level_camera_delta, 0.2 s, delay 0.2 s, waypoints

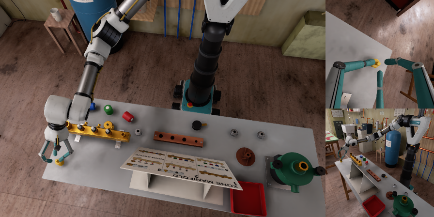R -475 875 204, -35 85 -40, -93 -26 26, 27, tips 0 -20 199, 17 10 199, -17 10 199. Base. Camera 947, -1 89 45, 100 2 0

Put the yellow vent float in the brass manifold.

R498511498500500500499t500500500i499499500m500500500 B500501500
